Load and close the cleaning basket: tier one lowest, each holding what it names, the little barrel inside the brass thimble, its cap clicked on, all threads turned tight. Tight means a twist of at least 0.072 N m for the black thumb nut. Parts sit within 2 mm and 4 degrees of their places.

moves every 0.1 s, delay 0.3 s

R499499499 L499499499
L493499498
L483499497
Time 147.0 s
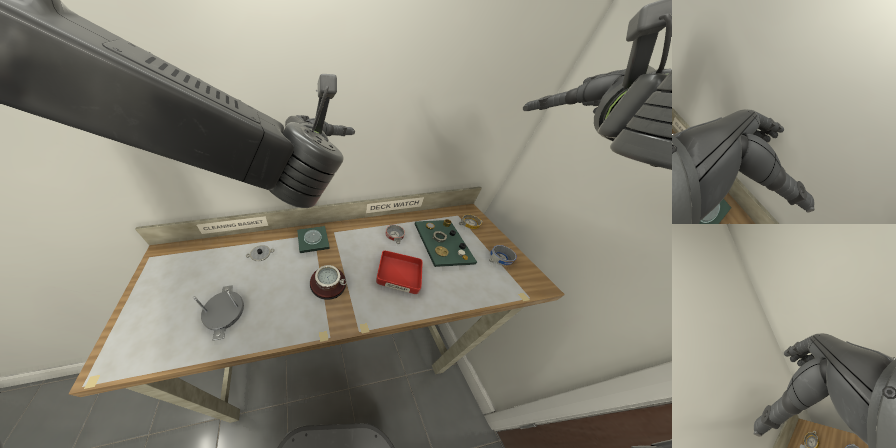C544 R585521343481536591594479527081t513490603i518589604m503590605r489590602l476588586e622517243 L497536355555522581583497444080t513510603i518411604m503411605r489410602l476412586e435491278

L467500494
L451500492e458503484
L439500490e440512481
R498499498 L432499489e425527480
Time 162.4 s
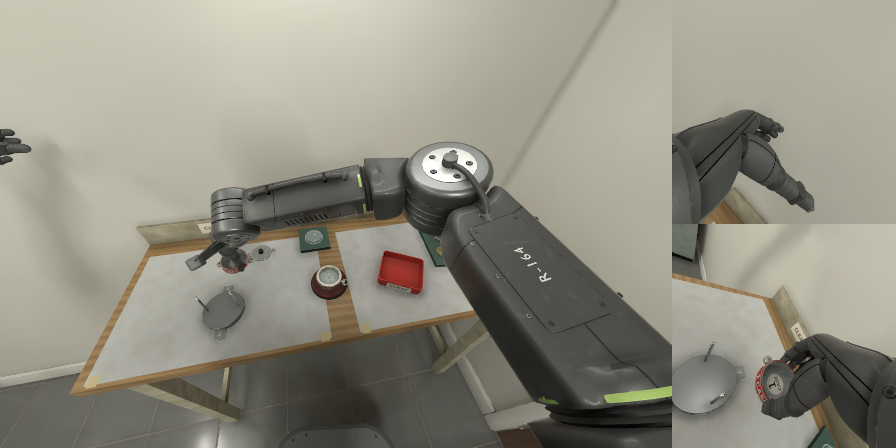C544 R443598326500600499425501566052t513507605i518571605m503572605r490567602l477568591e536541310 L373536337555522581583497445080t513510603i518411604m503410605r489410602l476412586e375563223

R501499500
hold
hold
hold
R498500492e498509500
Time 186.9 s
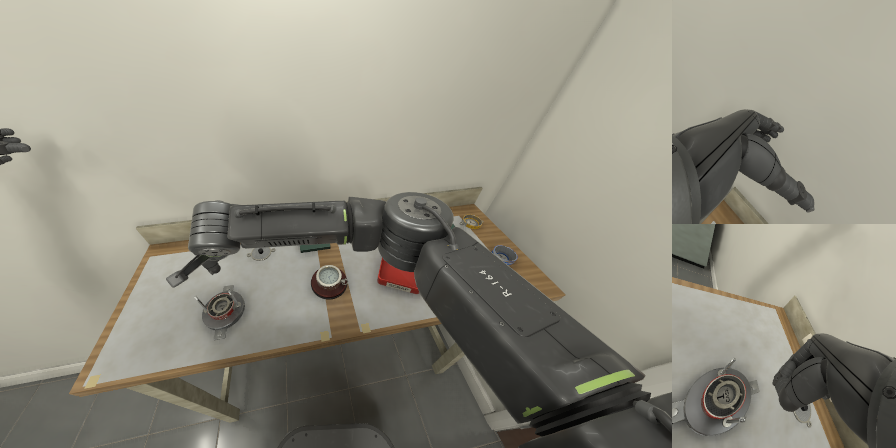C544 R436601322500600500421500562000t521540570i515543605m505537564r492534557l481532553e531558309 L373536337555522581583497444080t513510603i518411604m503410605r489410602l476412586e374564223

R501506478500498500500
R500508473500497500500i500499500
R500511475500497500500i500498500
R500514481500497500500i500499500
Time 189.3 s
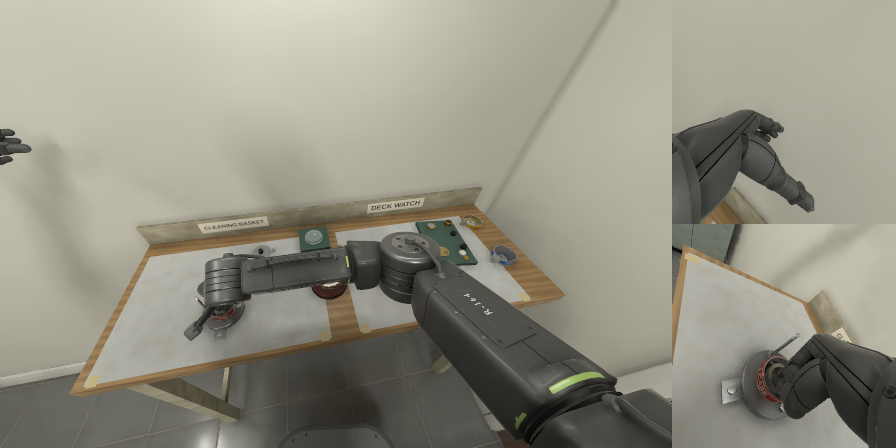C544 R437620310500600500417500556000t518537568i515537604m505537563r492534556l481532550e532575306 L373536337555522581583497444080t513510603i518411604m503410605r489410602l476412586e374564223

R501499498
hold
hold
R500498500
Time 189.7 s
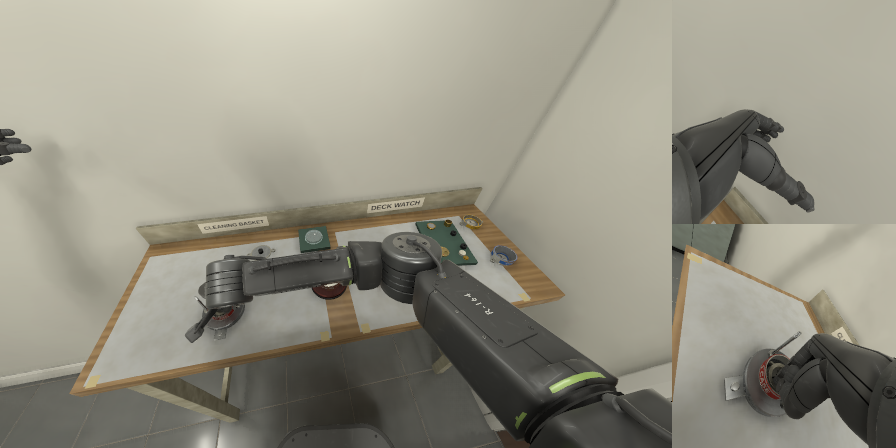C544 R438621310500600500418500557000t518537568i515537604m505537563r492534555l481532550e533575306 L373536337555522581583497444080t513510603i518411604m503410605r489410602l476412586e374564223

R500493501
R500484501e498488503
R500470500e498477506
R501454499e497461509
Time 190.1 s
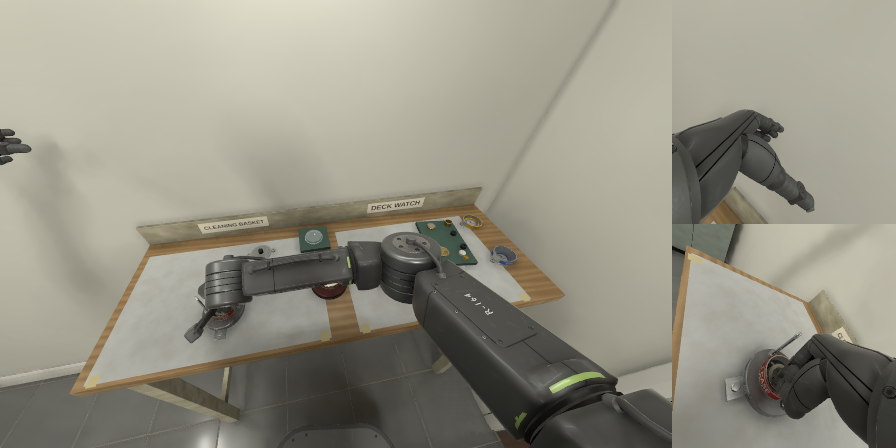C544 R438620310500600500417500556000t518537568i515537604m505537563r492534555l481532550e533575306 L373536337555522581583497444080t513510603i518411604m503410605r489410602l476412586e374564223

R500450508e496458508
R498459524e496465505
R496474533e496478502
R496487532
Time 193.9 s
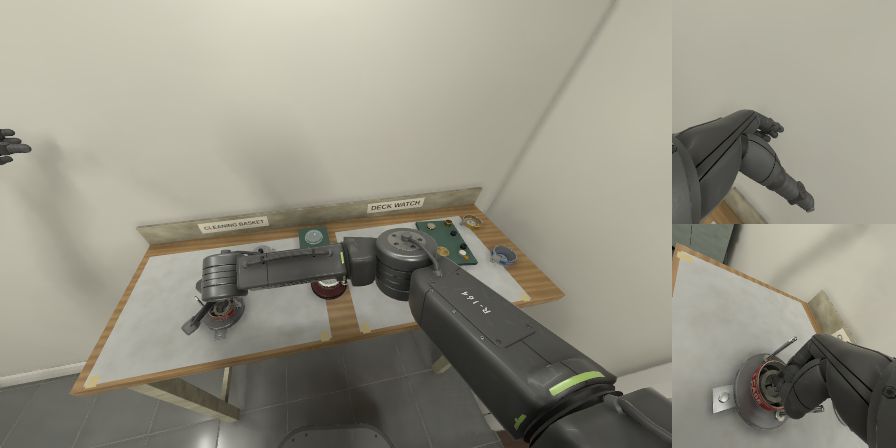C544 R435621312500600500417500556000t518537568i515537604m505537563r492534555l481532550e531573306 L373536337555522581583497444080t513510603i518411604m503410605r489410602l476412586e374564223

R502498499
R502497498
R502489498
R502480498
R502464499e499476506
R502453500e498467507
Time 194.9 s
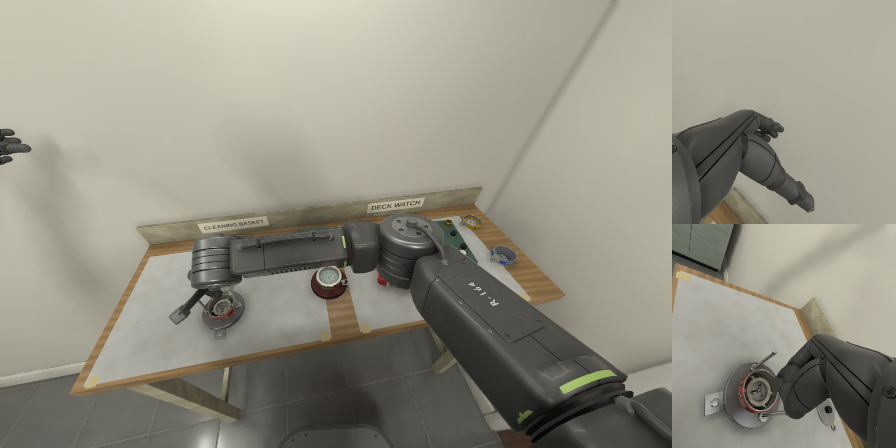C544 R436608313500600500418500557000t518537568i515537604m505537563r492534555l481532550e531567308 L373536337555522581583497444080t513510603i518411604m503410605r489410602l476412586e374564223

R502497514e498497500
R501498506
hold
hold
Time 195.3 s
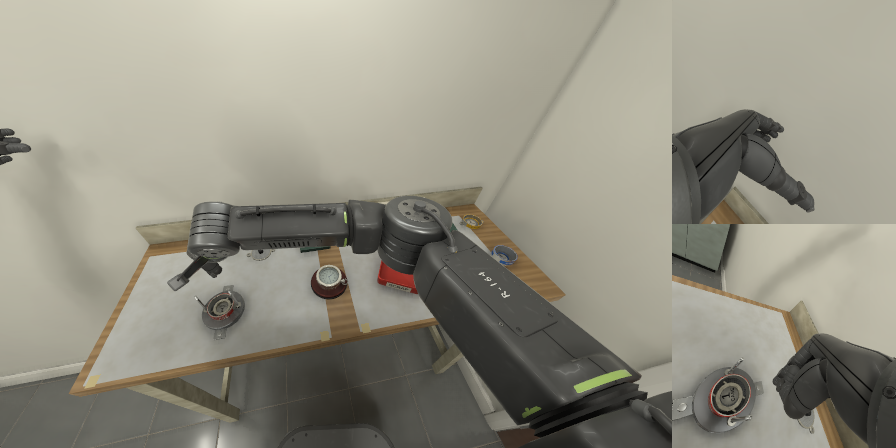C544 R436601321500600500417500556000t518537568i515537604m505537563r492534555l481532550e531559309 L373536337555522581583497444080t513510603i518411604m503410605r489410602l476412586e374564223

hold
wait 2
R502502490
R503504481
R504507473
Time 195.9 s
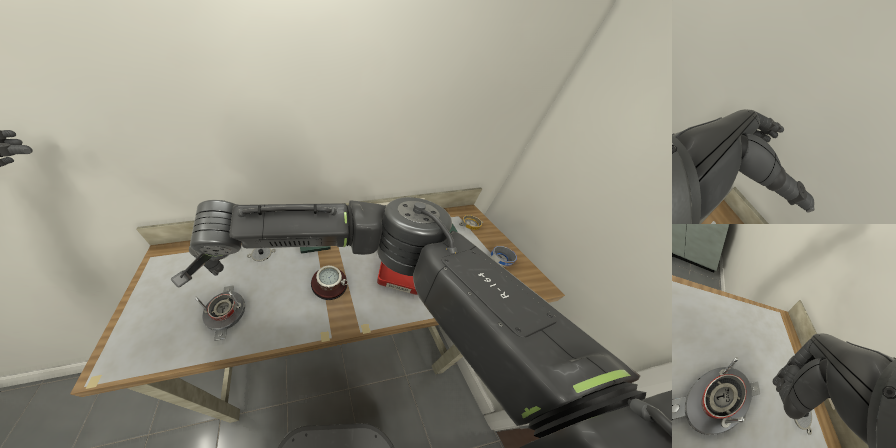C544 R436602322500600500417500556000t518537568i515537604m505537563r492534555l481532550e531560309 L373536337555522581583497444080t513510603i518411604m503410605r489410602l476412586e374564223

R505509471
R504513476
R503515484
R502517491
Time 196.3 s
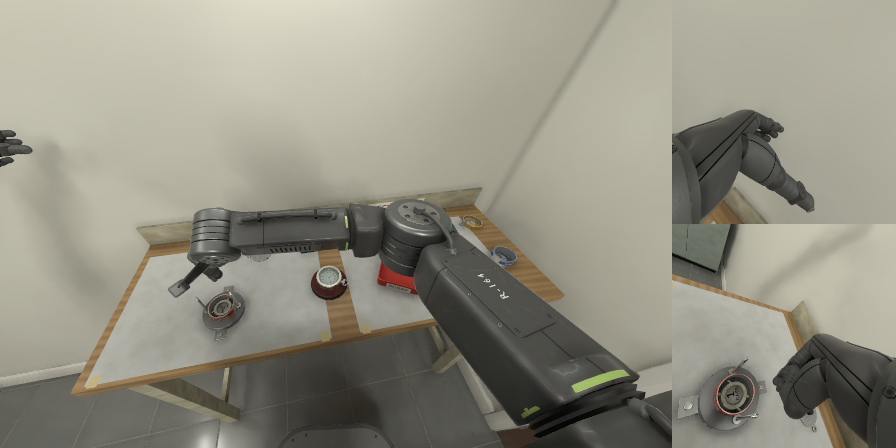C544 R436603317500600500417500556000t518537568i515537604m505537563r492534555l481532550e532561309 L373536337555522581583497444080t513510603i518411604m503410605r489410602l476412586e374564223

R501519496
R501520498
R501520499
R501520499
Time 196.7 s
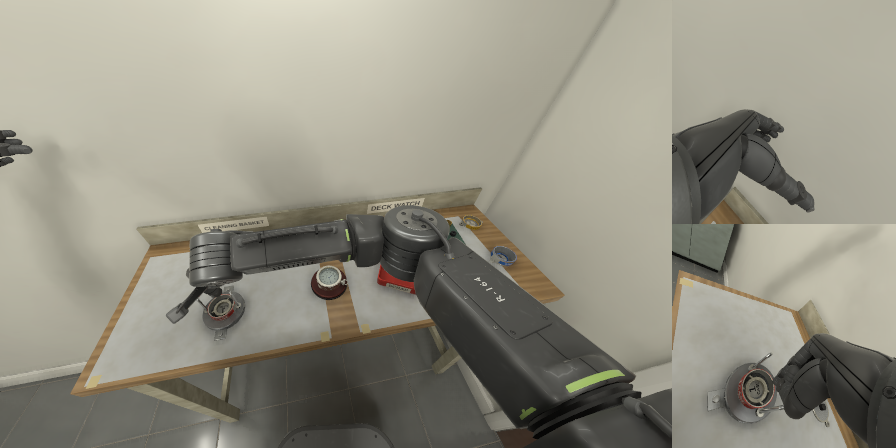C544 R437608311500600500418500557000t518537568i515537604m505537563r492534555l481532550e532564309 L373536337555522581583497444080t513510603i518411604m503410605r489410602l476412586e374564223

R501519499e498520495
R501518499
R501516499
R501510500
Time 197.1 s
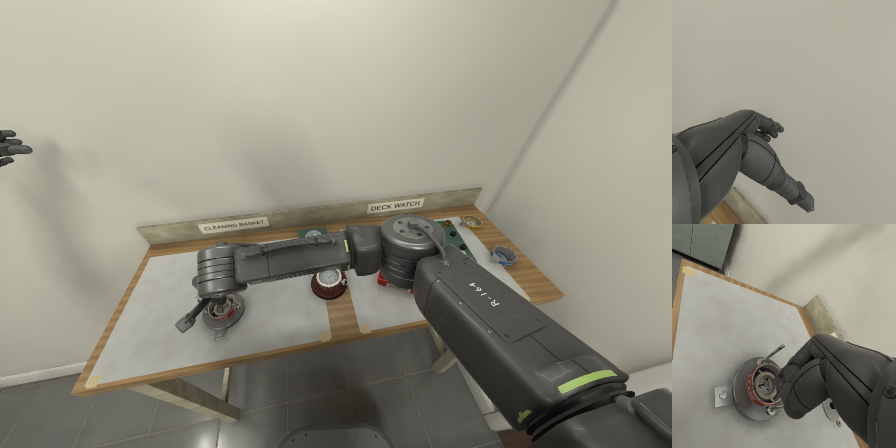C544 R437615311500600500417500556000t518537568i515537604m505537563r492534555l481532550e532568308 L373536337555522581583497444080t513510603i518411604m503410605r489410602l476412586e374564223

R499505501
R498501501
R498500502
R498499502
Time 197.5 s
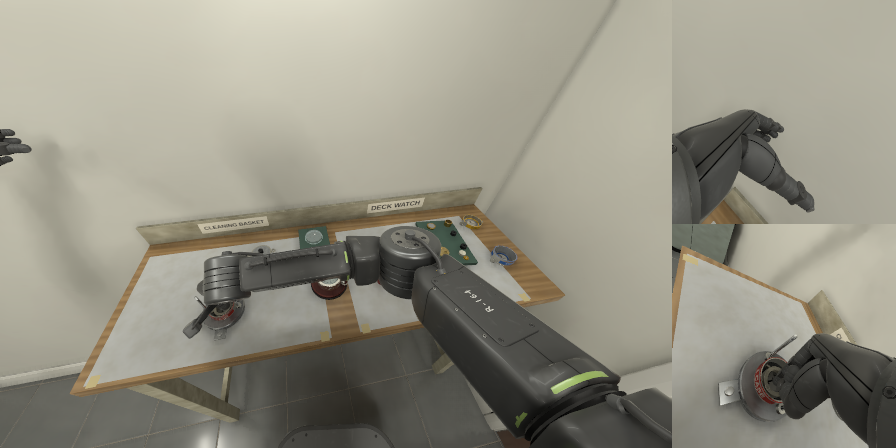C544 R437620311500600500418500557000t518537568i515537604m505537563r492534555l481532550e532573306 L373536337555522581583497444080t513510603i518411604m503410605r489410602l476412586e374564223

R498499502
R498498501
R498499501
R498499501
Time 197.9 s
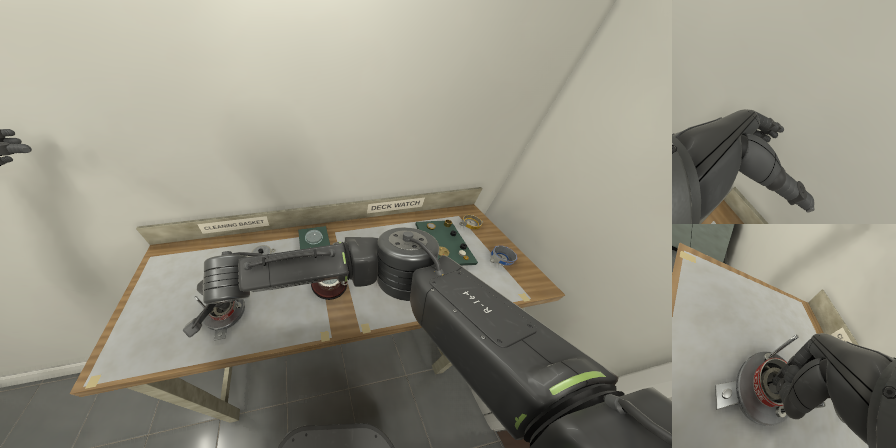C544 R436621312500600500418500557000t518537568i515537604m505537563r492534555l481532550e531573306 L373536337555522581583497444080t513510603i518411604m503410605r489410602l476412586e374564223

R498499502
hold
hold
Ri499500500
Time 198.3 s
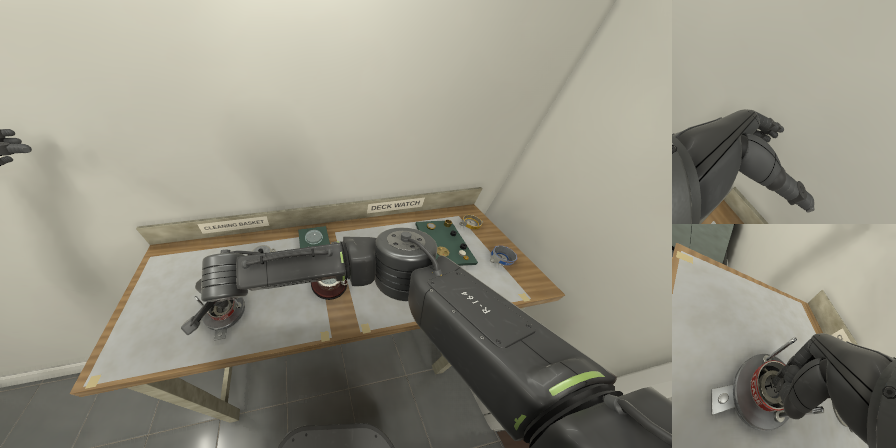C544 R435621312500600500417500556000t518537568i515537604m505537563r492534555l481532550e530573306 L373536337555522581583497444080t513510603i518411604m503410605r489410602l476412586e374564223

hold
R502499498i500501501
R502497498i500502501
R502490498i500502501
R502480498
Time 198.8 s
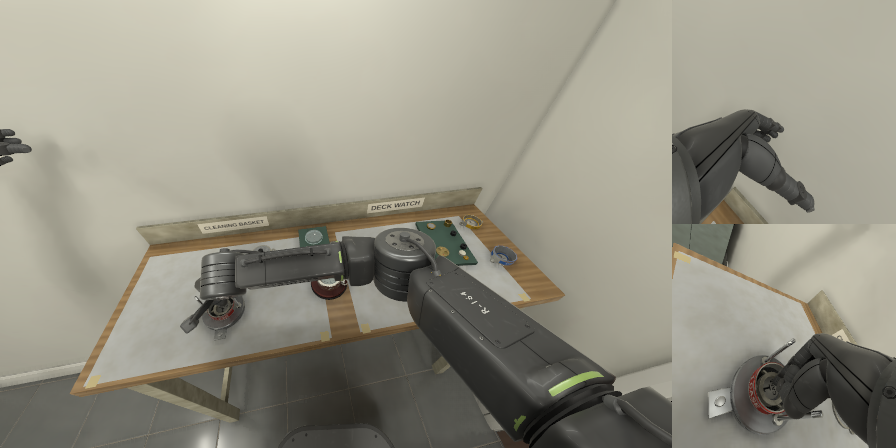C544 R434620313500600500417500556000t518537568i515537604m505537563r492534555l481532550e530573306 L373536337555522581583497444080t513510603i518411604m503410605r489410602l476412586e374564223

R502465498e500476506
R502454501e499469507
R502454511
R503463521e501473505
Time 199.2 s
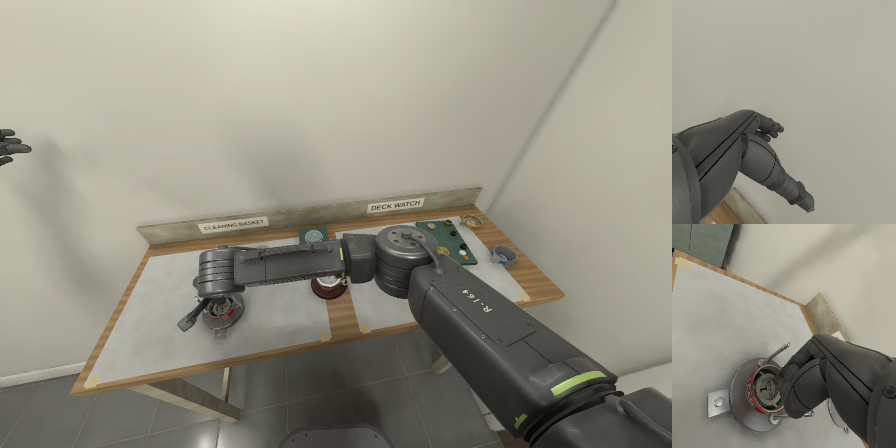C544 R435617312500600500417500556000t518537568i515540605m505537563r492534555l481532550e530572306 L373536337555522581583497444080t513510603i518411604m503410605r489410602l476412586e374564223

R504478526e501482503
R503489522e502487502
R503496514e499497500
Re499499500
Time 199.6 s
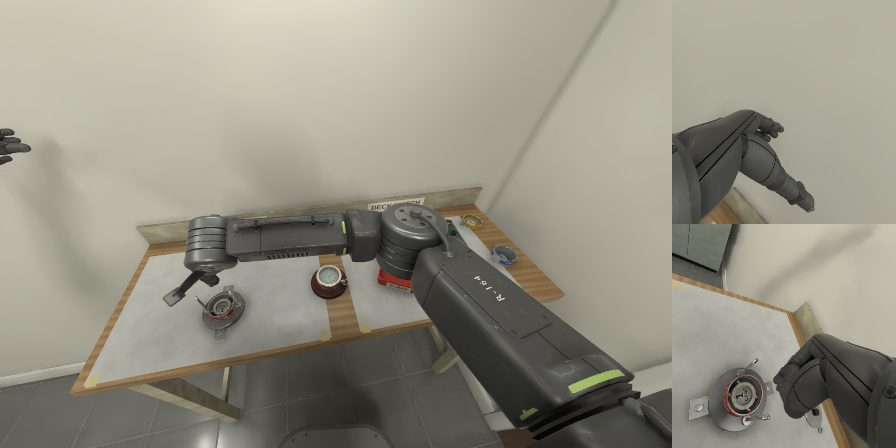C544 R435603317500600500417500556000t518537568i515540605m505537563r492534555l481532550e531562308 L373536337555522581583497444080t513510603i518411604m503410605r489410602l476412586e374564224

hold
R501500499
hold
hold
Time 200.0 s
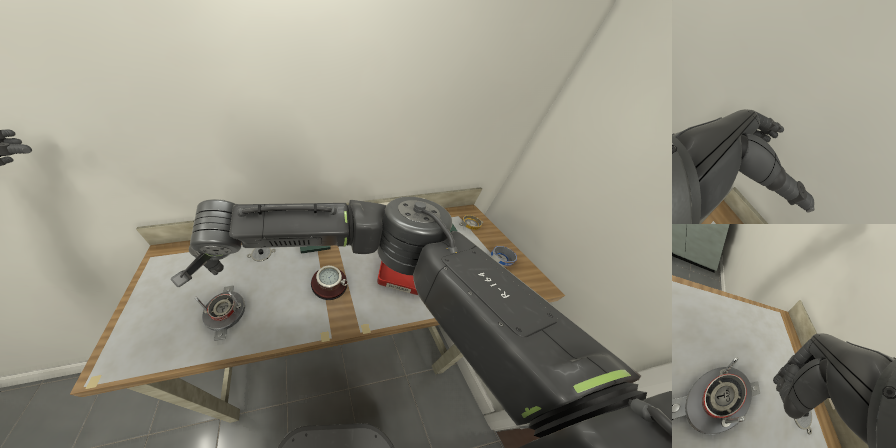C544 R436602322500600500417500556000t518537568i515540605m505537563r492534555l481532550e531560309 L373536337555522581583497444080t513510603i518411604m503410605r489410602l476412586e374564223

hold
R501502490
R501504481
R501507474
R501510473
R501513479
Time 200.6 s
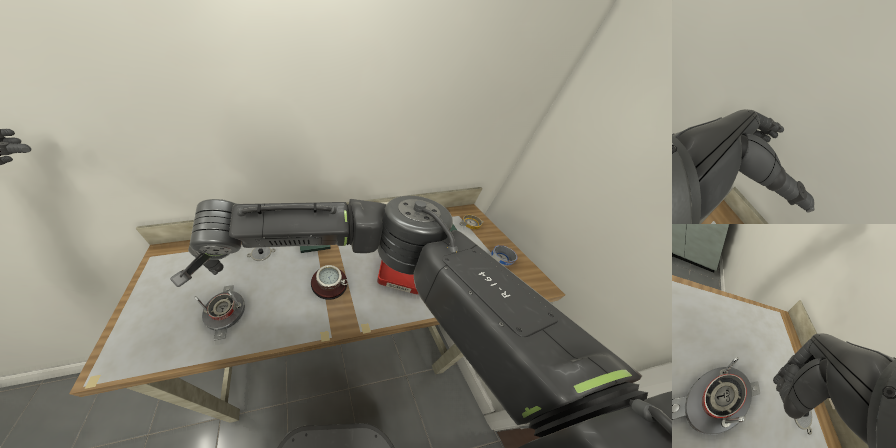C544 R436602321500600500418500557000t518537568i515540605m505537563r492534555l481532550e531559309 L373536337555522581583497444080t513510603i518411604m503410605r489410602l476412586e374564223

R501516486
R501517493
R501519496
R501519498
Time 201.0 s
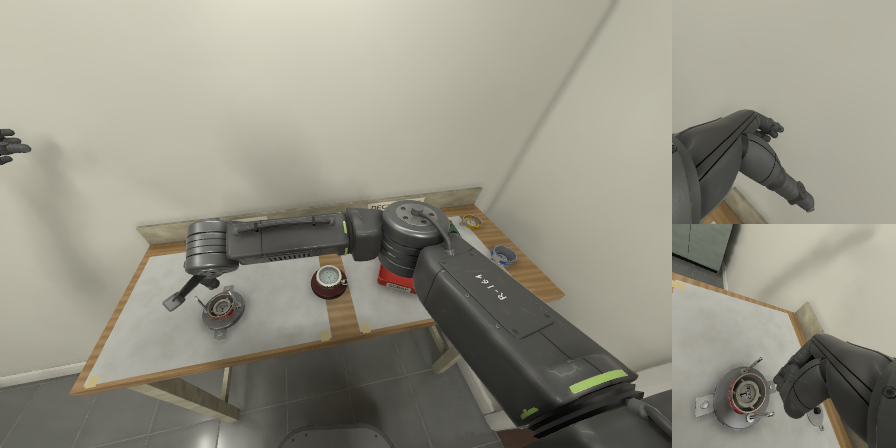C544 R436605313500600500418500557000t518537568i515540605m505537563r492534555l481532550e531561309 L373536337555522581583497444080t513510603i518411604m503410605r489410602l476412586e374564223

R501519499
R501519499
R502520499e499521495
R502518499e500520495
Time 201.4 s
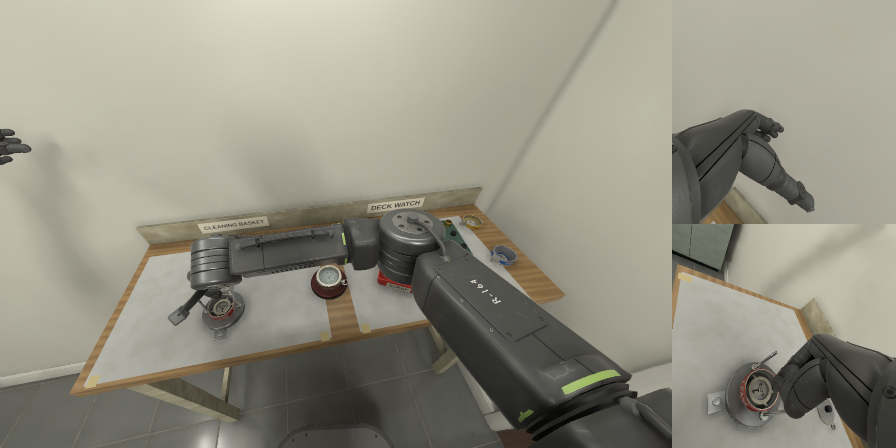C544 R436611312500600500418500557000t518537568i515540605m505537563r492534555l481532550e531565308 L373536337555522581583497444080t513510603i518411604m503410605r489410602l476412586e374564223

R501516499e499517495
R500510500e498508497
R499505501e497503498
R499501501e497500499
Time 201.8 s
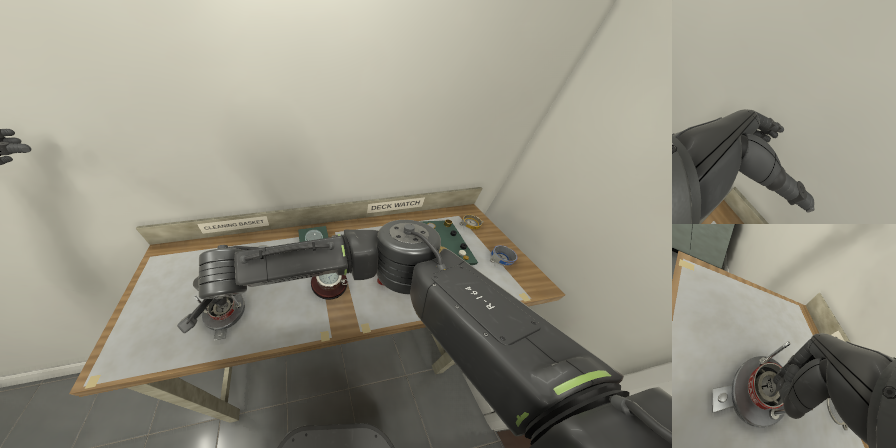C544 R436618312500600500417500556000t518537568i515540605m505537563r492534555l481532550e531571307 L373536337555522581583497444080t513510603i518411604m503410605r489410602l476412586e374564223

R499499502e497500499
R499499502
R499499502
R498499501
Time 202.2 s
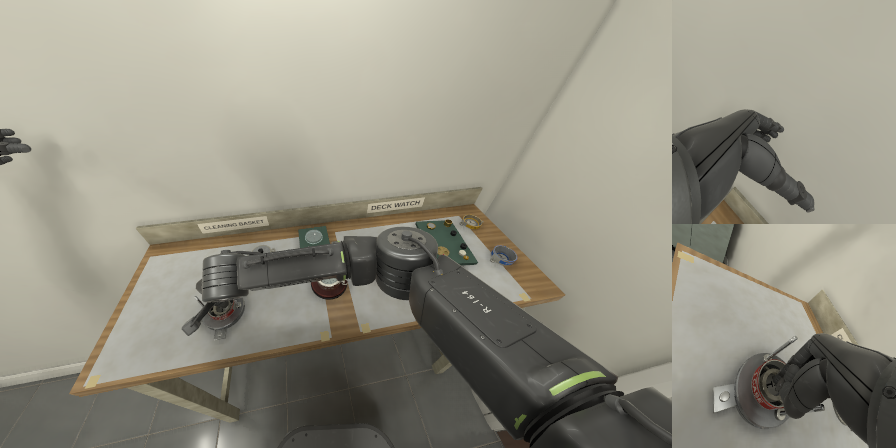C544 R435621312500600500417500556000t518537568i515540605m505537563r492534555l481532550e531573306 L373536337555522581583497444080t513510603i518411604m503410605r489410602l476412586e374564223

R499499501
hold
hold
R501499500
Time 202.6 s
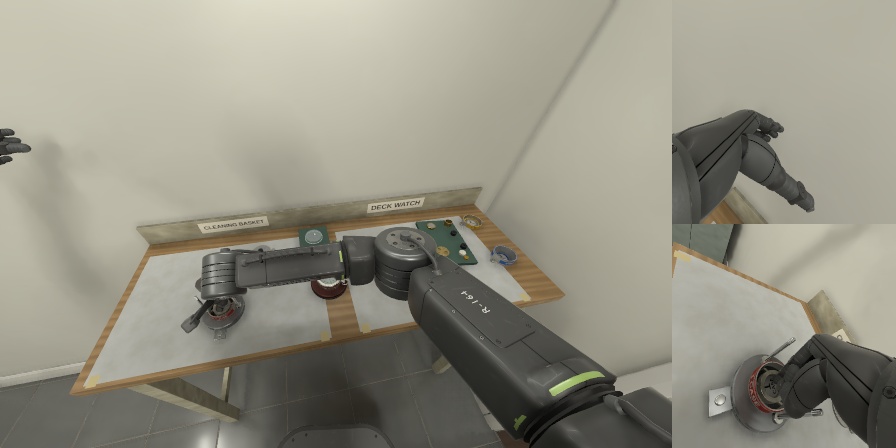C544 R435620313500600500417500556000t518537568i515540605m505537563r492534555l481532550e530573306 L373536337555522581583497444080t513510603i518411604m503410605r489410602l476412586e374564223

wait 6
R502499498
R503497497
R503489497
R502479498
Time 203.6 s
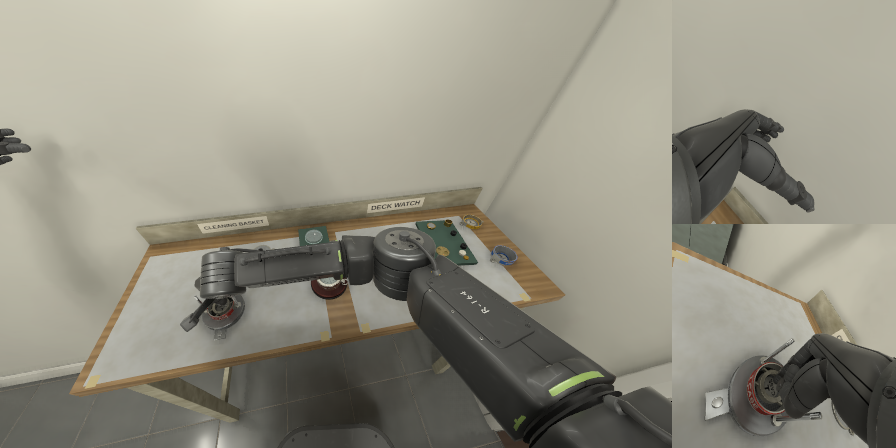C544 R434620314500600500417500556000t518537568i515540605m505537563r492534555l481532550e530572306 L373536337555522581583497444080t513510603i518411604m503410605r489410602l476412586e374564223

R501464498
R501454501e498470506
R502455510e500463507
R503464520e501466506
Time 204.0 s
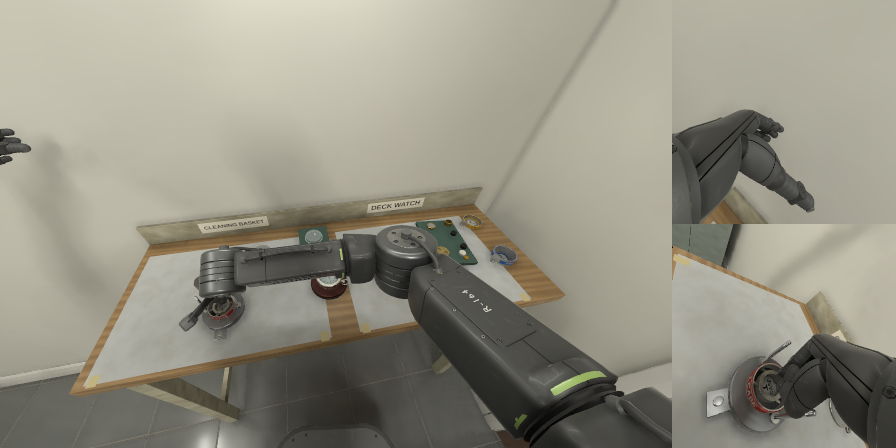C544 R435618313500600500418500557000t518537568i515540605m505537563r492534555l481532550e530571306 L373536337555522581583497444080t513510603i518411604m503410605r489410602l476412586e374564223

R504478524e501482503
R504489522e500493501
R503496513
hold
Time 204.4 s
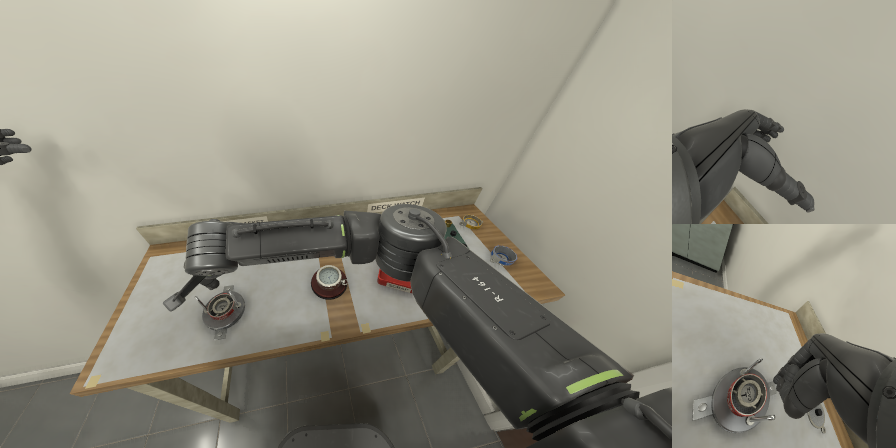C544 R435604316500600500418500557000t518537568i515540605m505537563r492534555l481532550e531561308 L373536337555522581583497444080t513510603i518411604m503410605r489410602l476412586e374564223

hold
hold
hold
Ri500501500
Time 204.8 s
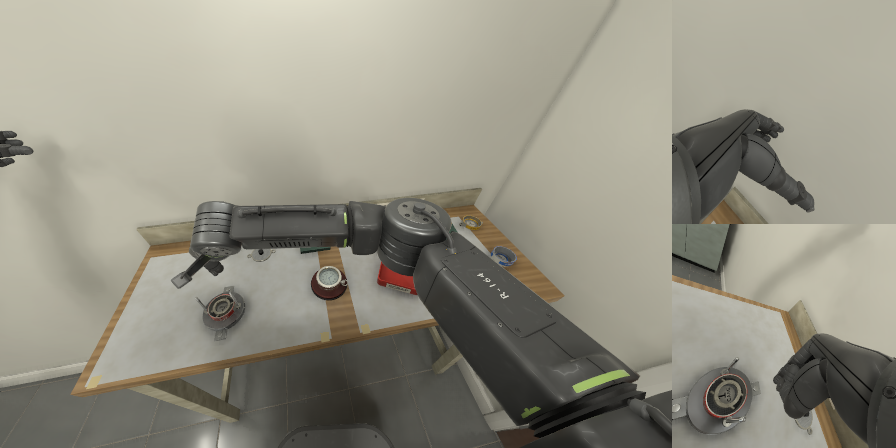C544 R436602322500600500417500556000t518537568i515540605m505537563r492534555l481532550e531560309 L373537337555522581583497444080t513510603i518411604m503410605r489410602l476412586e374564223

Rt499500506i499508502m500500503r500500501
Rt498493524i499519504m500502517r500499511l500499504
Rt496473536i500537503m499519535r499510534l500501522
Rt496457530i502539500m498546538r498537545l498521539
Rt497460514i504533496m499545525r498552536l494546534
Rt498474501i503518496m500536509r499544515l495554514
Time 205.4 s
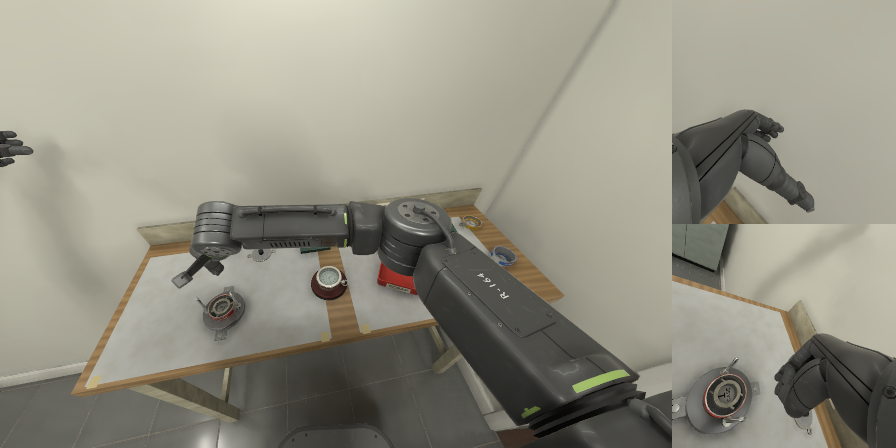C544 R436602322500600500417500556000t517535582i514550607m505536573r492532561l482531552e531560309 L373537337555522581583497444080t513510603i518411604m503410605r489410602l476412586e374564223

Rt499489497m500517500r500526501l498535500
Rt499495499r500512498l500518494
hold
Rt500499500
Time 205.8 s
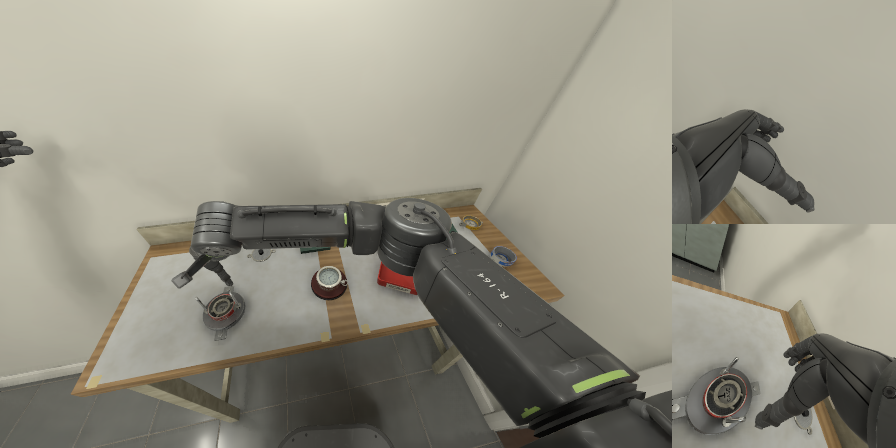C544 R436602322500600500417500556081t513493604i517588605m503585606r489582604l476577590e531560309 L373537337555522581583497444080t513510603i518411604m503410605r489410602l476412586e375564223

Rt501500500
Rt518507501i501506498m500504500
Rt541534497i502517491m500513497r499507497l499502499
Rt550560482i504524485m500524492r498517492l496507495
Rt531577466i504528477m501531485r496527484l492511491
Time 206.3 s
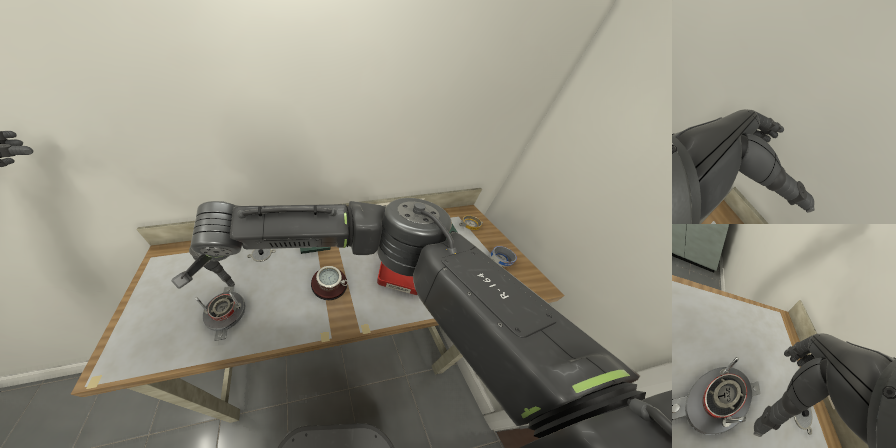C544 R436602322500600500417500556081t512490603i517589604m503589605r489590602l477588586e531560309 L373537337555522581583497444080t513510603i518411604m503410605r489410602l476412586e375564223

Rt496571461i503517484r497520487l492512488
Rr498512491
Rt484520488i501500500m500505495r499504496l497505494
Rt493503500i497492507m499494504r499500500l498502497
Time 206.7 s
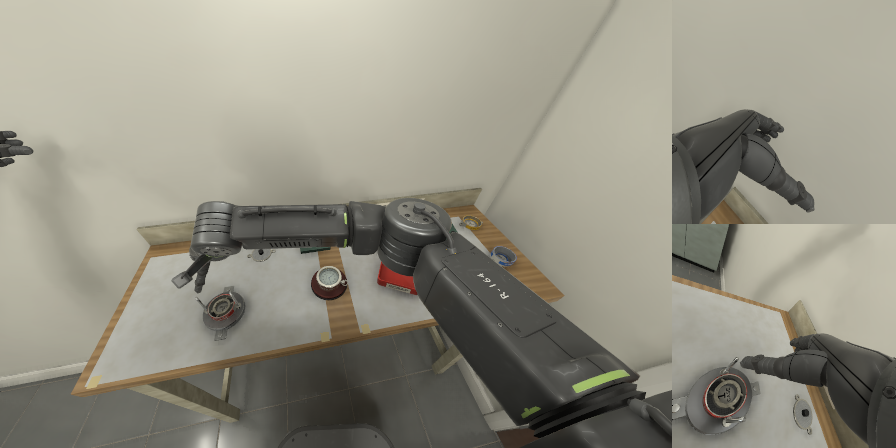C544 R436602322500600500417500556058t566541589i521611591m503613598r488606595l473593583e531560309 L373537337555522581583497444080t513510603i518411604m503410605r489410602l476412586e375564223

Rt497488508i492469520m499461516r501476514l499493506
Rt490476511i492441520m500423501r503439511l504462512
Rt481465506i496436510m502422470r506421481l512438494
Rt473463496i499457501m502450461r505440459l512442471
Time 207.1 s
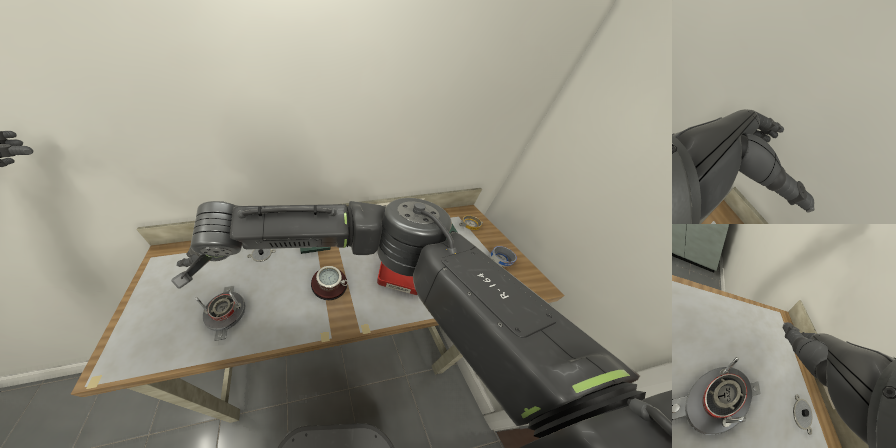C544 R436602322500600500417500556022t549585564i522615588m504624590r485618586l468600576e531560309 L373537337555522581583497444080t513510603i518411604m503410605r489410602l476412586e375564223

Rt480473496l515471461
Rt488484495i500496499l506495476
Rt494493498i500501500m500499495r500499494l501500492
R501500497t496499497i500499500r500500496l500500498
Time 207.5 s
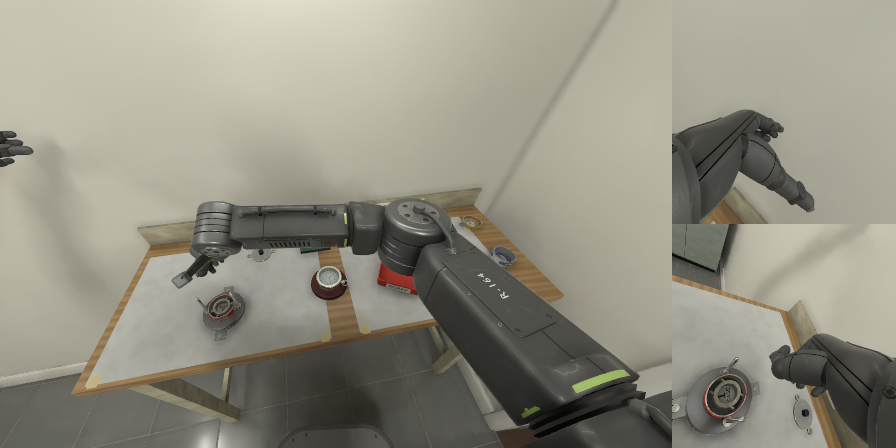C544 R436602322500600500417500556000t531554573i514546606m505539574r491538577l475538575e531560309 L373537337555522581583497444080t513510603i518411604m503410605r489410602l476412586e375564223

R501502490t498499498i500498499
R502504481i500499500l500500499
R502507475
R502510474
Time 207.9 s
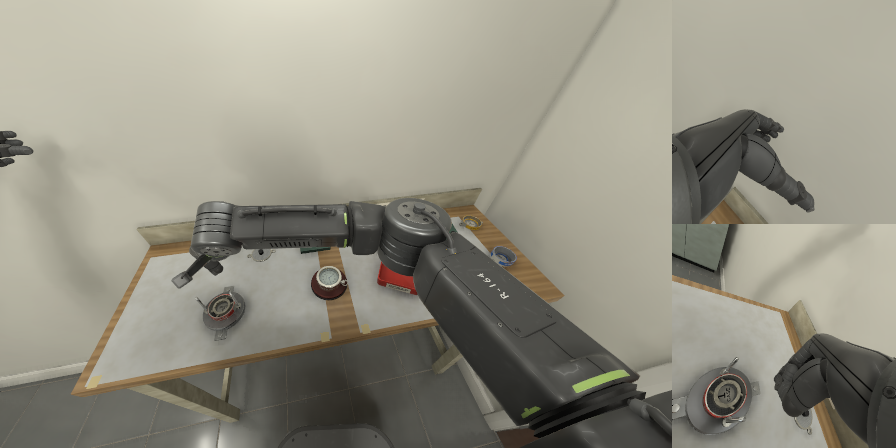C544 R436602322500600500417500557000t519538569i514541605m505537564r491533558l481533551e531560309 L373537337555522581583497444080t513510603i518411604m503410605r489410602l476412586e375564223

R502513480
R501515487
R501517493
R501519496
